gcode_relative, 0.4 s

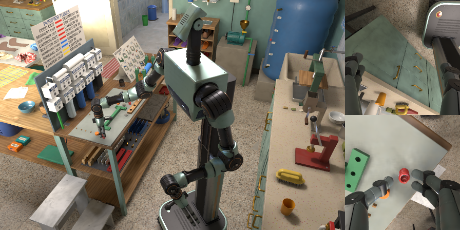R 462 -479 50, 0 0 -100, 21 98 0, 30, tips 0 -24 145, 12 23 146, -12 23 146. L 223 313 77, -36 17 -92, -5 -99 -16, 126, tips 0 75 145, 12 -74 147, -12 -74 147. Base. Camera 617 969 1293, -33 -71 -62, -90 43 -1

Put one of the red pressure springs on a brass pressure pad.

T1 G91 G1 X-0.3 Y0.1 Z-7.9 A0.0 B0.0 C0.0 S29.1
T1 M100 (thumb) 0.0 1.5 0.0
T1 M100 (index) 0.0 -1.4 0.0
T1 M100 (middle) 0.0 -2.6 -0.2
